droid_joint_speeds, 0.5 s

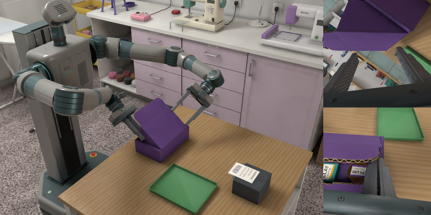R joints 104 20 -118 136 -143 96 132, 593 -91 92, 80 -7 -59, -14 -99 -7, 2. L joints 81 31 -80 61 143 -80 -35, 693 76 140, -27 -85 -45, 73 11 -67, 83. Torso joints 575. Base. Camera 1312 -1033 993, -46 71 -53, 85 53 -3

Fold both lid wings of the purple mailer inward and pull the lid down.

[0.00, 0.00, 0.00, 0.00, 0.00, 0.00, 0.00, 1.00, -0.13, -0.35, 0.15, -0.43, -0.10, -0.24, -0.19, 0.35, 0.000, 0.000, 0.000, 0.000]
